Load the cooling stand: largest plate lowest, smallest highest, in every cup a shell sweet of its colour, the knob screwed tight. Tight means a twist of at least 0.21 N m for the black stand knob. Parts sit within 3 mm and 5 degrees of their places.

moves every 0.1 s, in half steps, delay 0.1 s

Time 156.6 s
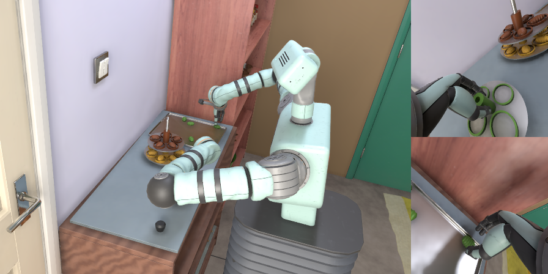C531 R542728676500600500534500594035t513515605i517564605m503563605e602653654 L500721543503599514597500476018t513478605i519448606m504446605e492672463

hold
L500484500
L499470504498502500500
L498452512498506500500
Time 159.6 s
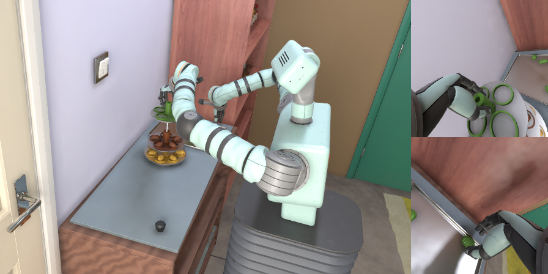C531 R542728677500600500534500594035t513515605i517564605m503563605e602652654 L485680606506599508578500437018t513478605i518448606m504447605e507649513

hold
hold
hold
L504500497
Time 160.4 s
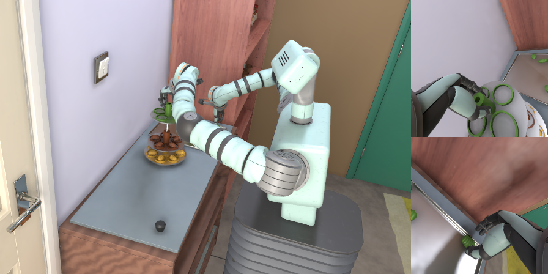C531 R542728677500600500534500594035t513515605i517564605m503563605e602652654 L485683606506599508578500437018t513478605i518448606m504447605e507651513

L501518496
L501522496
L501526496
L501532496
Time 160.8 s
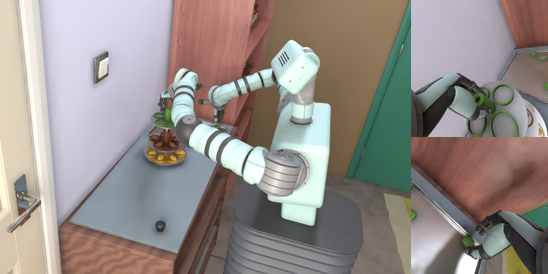C531 R542728676500600500534500594035t513515605i517564605m503563605e602652654 L485689606506599508578500437018t513478605i518448606m504447605e506654513

L503536495
L503532495
L501524496
L501516496
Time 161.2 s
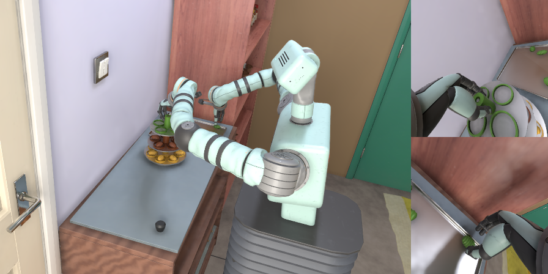C531 R542728676500600500534500594035t513515605i517564605m503563605e602652654 L485696606506599508578500437018t513478605i518448606m504447605e506658512

L503510495
L504506497
L502502498
hold
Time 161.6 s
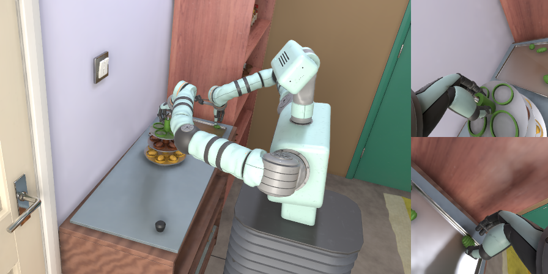C531 R542728676500600500534500594035t513515605i517564605m503563605e602652654 L485699606506599509578500437018t513478605i518448606m504447605e506660512

hold
R500504498t500505500i500495500m500495500 L501500496t501491498i499505498m500503499
R499512496 L502502498t501500500i500501500m500501500
R498512490t500502500i501500500m500499500 L502500498t500501500i500499500m500499500
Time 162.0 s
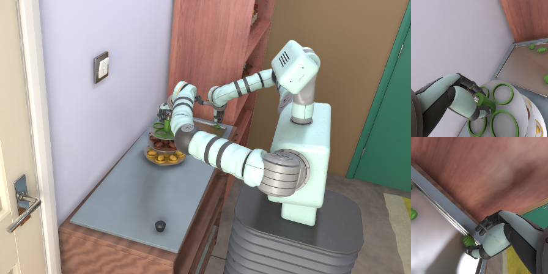C531 R541730676500600500534500594032t513517605i517561605m503561606e601653654 L485699606506599509578500437019t513479605i518448606m504447605e506660512

R496510486t500506499i500498500m500499499 Lt500501500i500498500m500498500
R496506484t500501500m500499500 Lt500502500i500498500m500497500
R496502486 Lt500502500i500497500m500496500
R498502488 Lt499508500i500489500m500491500
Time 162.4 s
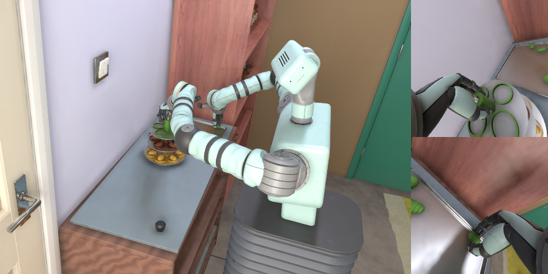C531 R540732674500600500534500594025t513521604i518559605m503559605e600655654 L485699606506599508578500437023t514481605i518446606m503444606e507660512

R498506488 Lt499511500i500486500m500488500
R498506490 Lt499508500
Lt500503500
hold
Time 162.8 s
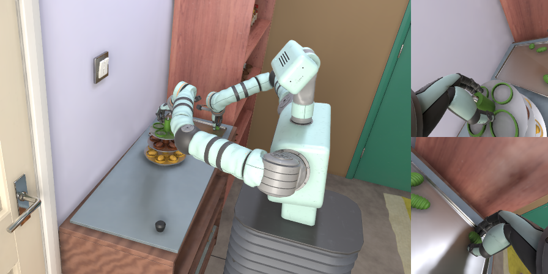C531 R540734672500600500534500594025t513521605i517558605m503559605e599657654 L485699606506599508578500437045t512490605i518432606m503432606e507660512

hold
hold
hold
R502496498500498500500t500501500m500499500 L501494496
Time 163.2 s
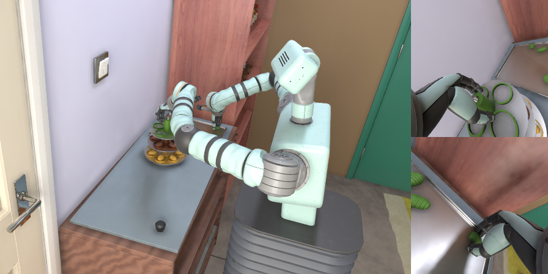C531 R540734672500600500534500594025t513521605i517558605m504558605e599657654 L485699606506599508578500437045t513490605i518432606m503432606e507660512

Rt500505500i500496500m500495500 L501482496
R499496496500498500500 L501466492
Rt500505500i500495500m500494500 L500452484
Rt499500500i500495500m500499500 L498444472500498500500
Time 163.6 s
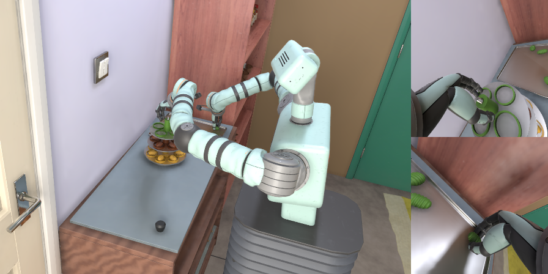C531 R540734672500600500533500594019t513524605i517556605m503555606e599657654 L485695605506599508578500437045t513490605i518432606m503432606e506659512

Rt500503499i500498499m500499499 L498450448498496500500
R502494498t500508498i500497499m500498499 L498462423498496502500
R502488498t501509498i500498499m500498499 L497478405498496502500e455492420
R502480498i500497499m500497499 L498490393496494501500
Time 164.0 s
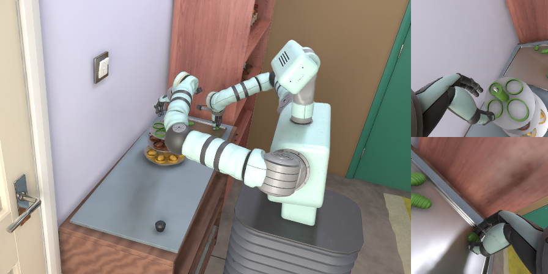C531 R540733672500600500533500594017t513525605i518554605m503554606e599656654 L484685590504600508579502439045t513490605i518432606m503432606e497655497

R501468496i500496499 L499496389496492501500
R502462498 L499498389496492501500
R504474497 L499498391494494499500
L500498397494494499500
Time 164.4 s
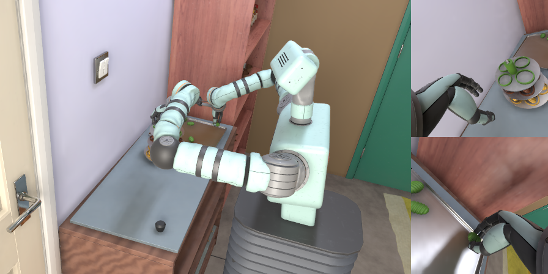C531 R540728672500600500533500594017t513525605i518554605m503554605e600653654 L483685569503600507582501443045t513490605i518432606m503432606e492654482

L499500415
R500496500 L500502437498496500500
L500502460
L501502478
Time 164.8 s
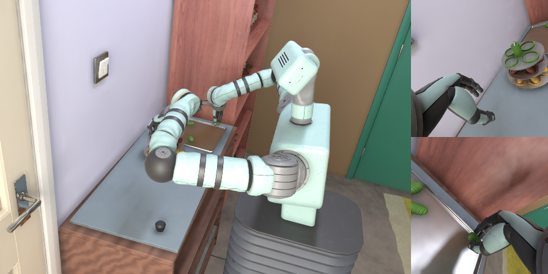C531 R540727672500600500533500594017t513525605i518554605m503554605e601653654 L483685553502600505584501446045t513490605i518432606m503432606e490653465

L502500490498500498500
hold
hold
hold
hold
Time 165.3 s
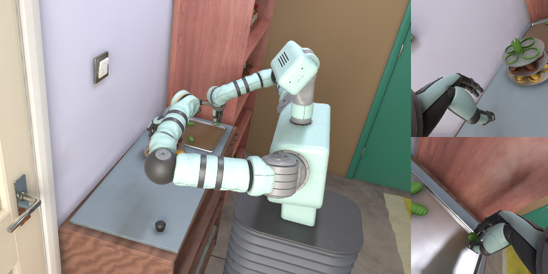C531 R540727672500600500533500594017t513525605i518554605m503554605e600653654 L483686551503600504584500446045t513490605i518432606m503432606e490653463

R499478494500498502500 L497498480500498500500
R496458486500494502500 L494500458500496502500
R486442464500486500500 L489500431500496502500
R474434439500478498500 L488502411498494500500
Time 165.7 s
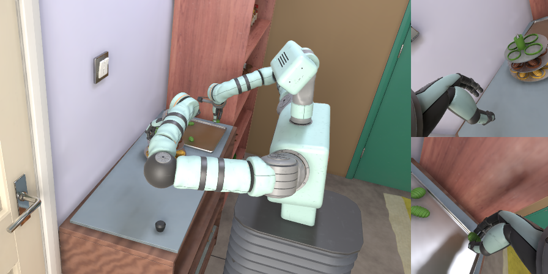C531 R538720669500600500528500596017t513525605i518554605m503554605e601649654 L481686543502600504585501448045t513490605i518432606m503432606e491653454

R463440419500470500500 L486504399498492500500
R456454410500464500500 L486504395498492500500
R453464406500462500500 L486502397498492500500e536506407
R453466404500462500500 L484502397498494500500
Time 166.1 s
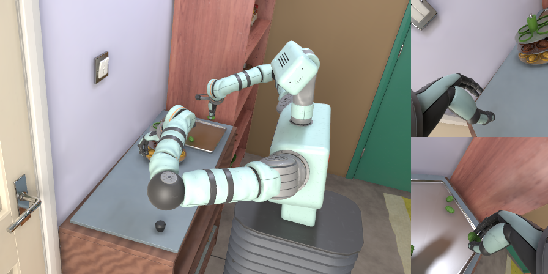C531 R530710653500600500506500600017t513525605i518554605m503554605e598649654 L478688523501600504588501452045t513490605i518432606m503432606e495653439

R455466404500462500500 L484504397498494500500
R455468404500462500500 L486504395498492500500
R455468404498464500500 L486502397498492500500
R455466404498464500500 L486504397498492500500
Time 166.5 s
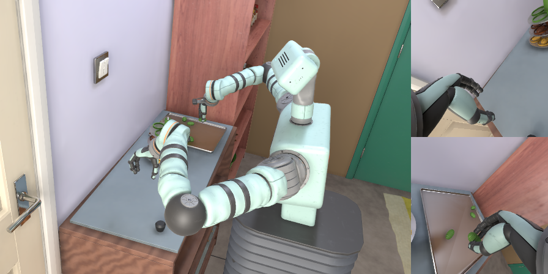C531 R518703629500600501474499597017t513525605i518554605m503554605e583653652 L474689498501600503591501458045t513490605i518432606m503432606e511650414

R453466404500462500500 L486504397498492500500
R453468404500462500500 L486502397496492501500
R453474404498462500500e424500469 L484502397498492500500
R451478406498462500500e425502463 L484504399498492500500
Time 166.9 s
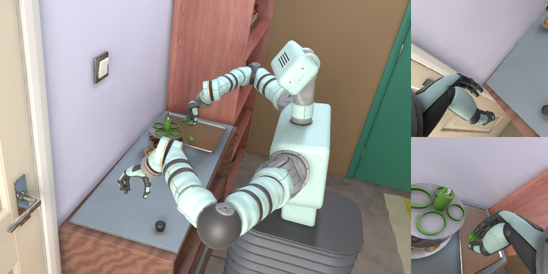C531 R507697608500600501448499585017t513525605i518554605m503554605e566653646 L470690475500600502593500463045t513490605i518432606m503432606e528641401

R450484411498462500500 L486502399498494500500
R447492421498462500500 L487502401498494500500
R443496448498464500500 L488502413498492500500
R440498477498466502500 L491500427498494500500
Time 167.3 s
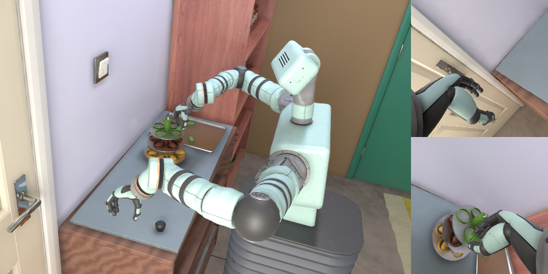C531 R496695592501600501428500570017t513525605i518554605m503554605e555656640 L467692456500600501594500467045t513490605i518432606m503432606e540631398

R438504506498470502500 L494500446498496500500
R441510527498474502500 L496498464
R456522529498480502500e510554496 L501498482
R471532523500488502500e510548496
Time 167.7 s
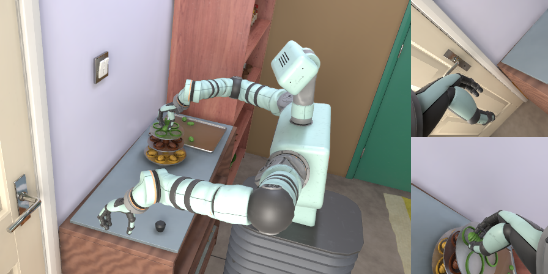C531 R483696593501600500415501552017t513525605i518554605m503554605e552666636 L465692445500600500595500469045t513490605i518432606m503432606e546626398

R486530514500494502500
R497518507 L502496502
R503508504
hold
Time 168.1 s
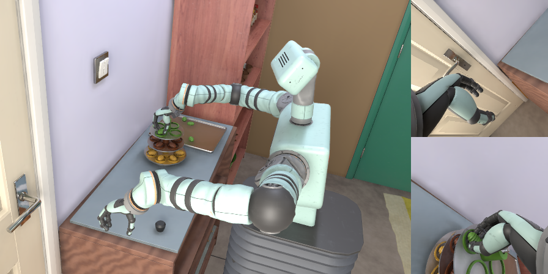C531 R480702595500600500413500549017t513525605i518554605m503554605e553673636 L466692445500600500595500469045t513490605i518432606m503432606e546625398

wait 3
L502496502
R503498504 L503496506
hold
R503498504
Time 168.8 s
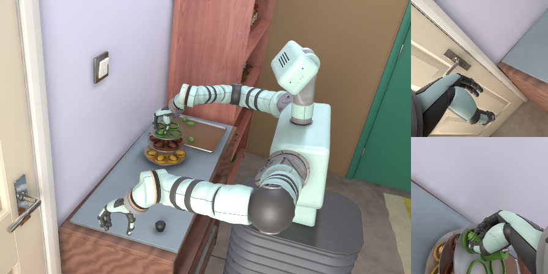C531 R480702596500600500413500549017t513525605i518554605m503554605e553673636 L465692446500600500595500469045t513490605i518432606m503432606e546626398

hold
hold
Rt501507498
Rt501503499i500498499m500498499
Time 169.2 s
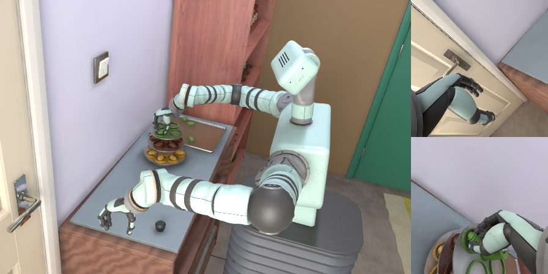C531 R480702596500600500413500549017t513525605i518554605m503554605e554673636 L466692446500600500595500469045t513490605i518432606m503432606e546626398

Rt500499500i500501500m500501500
hold
Rt500499500i500502500m500502500
Rt500498500i500502500m500502500
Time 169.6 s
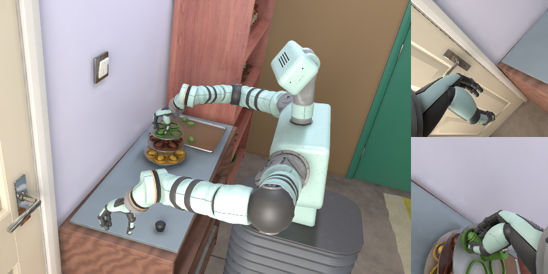C531 R480702596500600500413500549019t513524605i518555605m503555605e554673636 L466692446500600500595500469045t513490605i518432606m503432606e546626398

hold
R502494502
R502488502i500499500
R504480499i500499500
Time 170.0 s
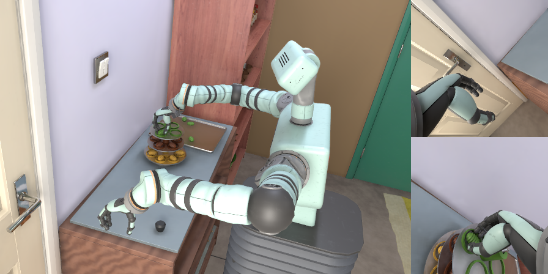C531 R480702596500600500413500549022t513522605i518557605m503557605e554673636 L466692446500600500595500469045t513490605i518432606m503432606e546626398

R504474499
R502472500
R502472502i500501500
R502480502
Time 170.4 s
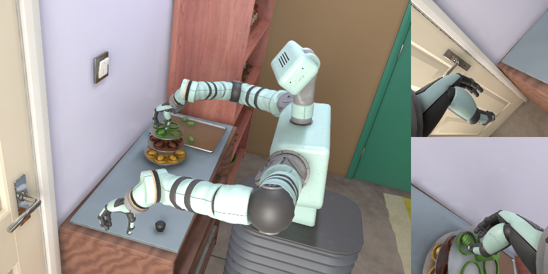C531 R480696596500600500413500549022t513522605i518556605m503557605e553669636 L466692446500600500595500469045t513490605i518432606m503432606e546626398

hold
hold
R500496502
R484496515500506500500t500494500i500506500m500506500
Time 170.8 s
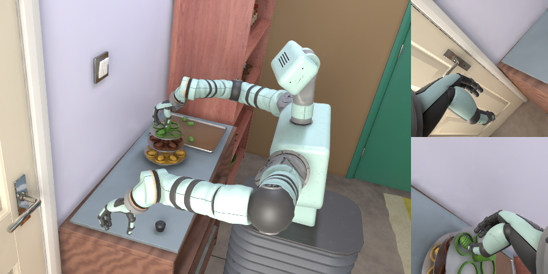C531 R480695596500600500413500549023t513522605i518557605m503557605e552669636 L466692446500600500595500469045t513490605i518432606m503432606e546626398

R466498532500514500500t500493500m500507500
R454498554500522500500
R455496574500530502500
R489498587500532502500i500501500
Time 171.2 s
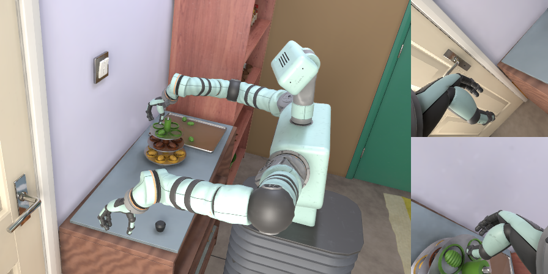C531 R472695605501600500420501560035t513516605i518563605m503563606e550668635 L465692446500600500595500469045t513490605i518432606m503432606e546626398

R527502595500532502500
R550508598500530502500
R557514592500528500500
R556522588502528500500
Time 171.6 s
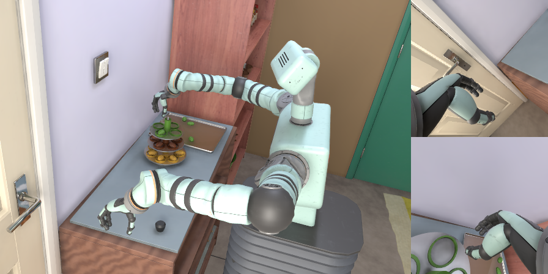C531 R477697625500600500436500577036t513515605i518563605m503564606e557667640 L466692446500600500595500469045t513490605i518432606m503432606e546626398

R556526588502528500500
R556528586500528500500
R556530586500528500500
R556532586500526500500
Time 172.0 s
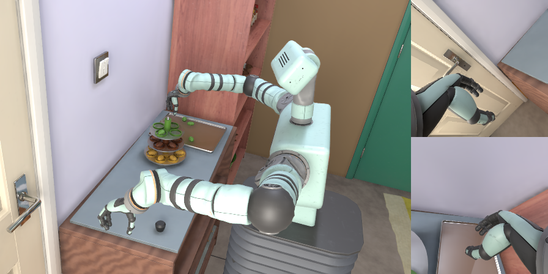C531 R491705647500600500455500590036t513515605i518563605m503564606e573666649 L465692446500600500595500469045t513490605i518432606m503432606e546626398

R556530586500526500500
R556530584502526500500
R553534583502526500500
R550546577500524500500
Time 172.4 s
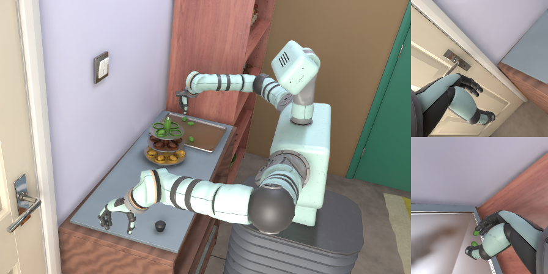C531 R503712665500600500474500597036t513515605i518563605m503564606e584666652 L466692446500600500595500469045t513490605i518432606m503432606e546626398

R545556570500522500500
R532556550500516500500
R518552526500508500500
R509538509502504500500 L502498500
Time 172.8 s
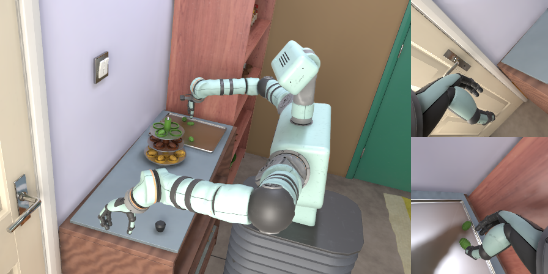C531 R509725677500600499485501599036t513515605i518563605m503564606e588669652 L466692446500600500595500469045t513490605i518432606m503432606e546626398

R504522501
R502508500
hold
hold
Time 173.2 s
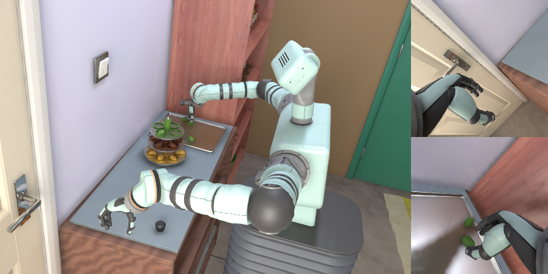C531 R510728677500600500486500599036t513515605i518563605m503564606e588671652 L466692446500600500595500469045t513490605i518432606m503432606e546626398

hold
hold
R502496498
R501496496
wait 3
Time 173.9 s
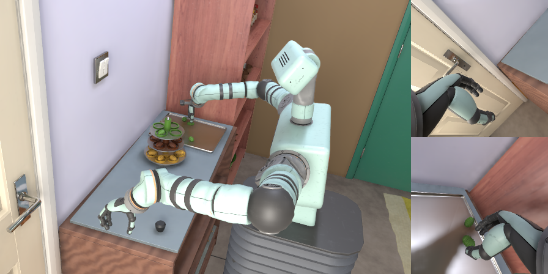C531 R510728677500600500486500599036t513515605i518563605m503564606e588671652 L466692446500600500595500469045t513490605i518432606m503432606e546626398

R500510500t500506500i500495500m500494500
R500522500500498500500
R502524500
R502518500500498500500t500505500i500495500m500494500
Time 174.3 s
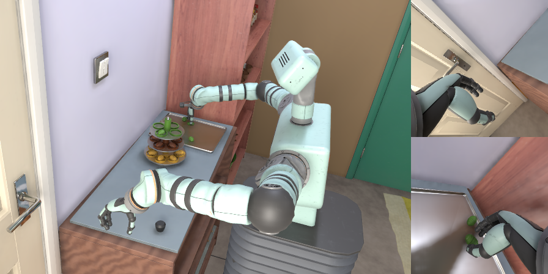C531 R510732677500600500485500599027t513520605i518559605m503559606e587672651 L466692446500600500595500469045t513490605i518432606m503432606e546626398

R502508500t500504500i500496500m500494500
Rt500504500i500496500m500494500
Rt500504500i500495500m500494500
Rt499499500m500499499
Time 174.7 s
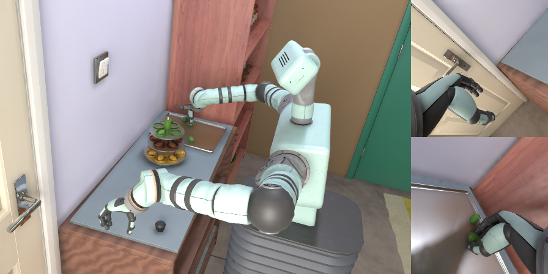C531 R510734677500600500485500599018t513523605i518554605m503553606e587674651 L466692446500600500595500469045t513490605i518432606m503432606e546626398

R502492500i500495500
R502484500t500506498i500499499m500497498
R500470500t501511497i500498499m500496499
R502460500t501510498i500500499
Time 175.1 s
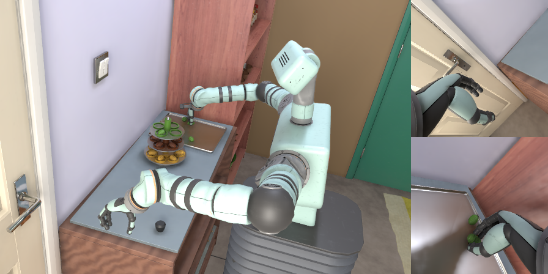C531 R510732677500600500485500599017t513523605i518552605m503553605e587673651 L466692446500600500595500469045t513490605i518432606m503432606e546626398

R502470498t501506499
Rt500505499i499498499
Ri499497499
hold
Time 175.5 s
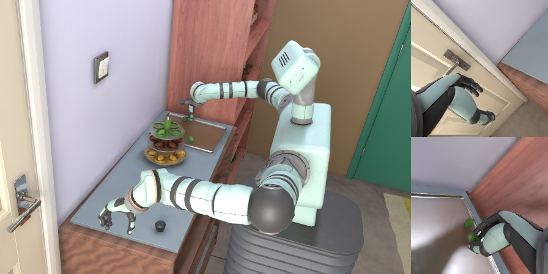C531 R509727677500600500485500599016t514524604i518554605m503553606e588671652 L466692446500600500595500469045t513490605i518432606m503432606e546626398

hold
hold
R501478496500498500500
R500458488500494500500t500506499
R493442467500486500500
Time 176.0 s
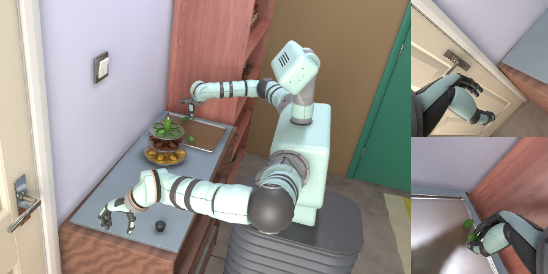C531 R509724676500600500484500599016t513524604i517554605m503553606e588670652 L466692446500600500595500469045t513490605i518432606m503432606e546626398

R485432442500476500500t499506499
R478440422498468500500t499507498i500496499m501496498
R476452413498462500500m501495498
R474460411500460500500
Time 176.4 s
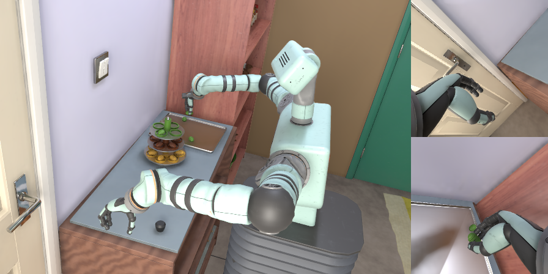C531 R505712663500600500465500594016t513524605i517553605m503552605e588665653 L466692446500600500595500470045t513490605i518432606m503432606e546626398

R474466411500462500500
R474466411498462500500
R476466411498462500500
R476468411498462500500
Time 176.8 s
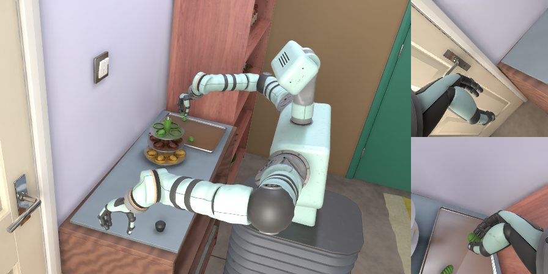C531 R499705643500600500439500579016t513524605i517553605m504552605e585664652 L466692446500600500595500469045t513490605i518432606m503432606e546626398

R476468411498462500500
R476470411498462500500
R477478415500462500500
R481496430500468500500
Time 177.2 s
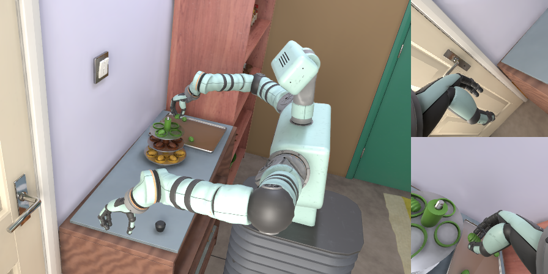C531 R493698621500600501417500556016t513524605i517553605m504552605e574665649 L466692446500600500595500470045t513490605i518432606m503432606e546626398

R486512450498478500500
R493516471498488502500
R498514490
R502508500
